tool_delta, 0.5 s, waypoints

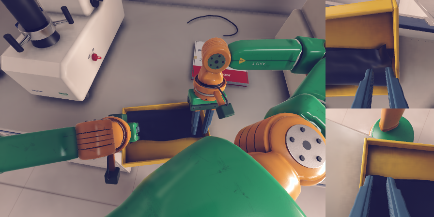R 107 441 184, 2 96 -28, -99 -1 -12, 21. L -91 441 182, 4 90 43, -100 8 -6, 19. Camera 1299, 0 87 50, 100 0 0

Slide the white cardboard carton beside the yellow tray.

R505500482500500500500 L492498483500500500500
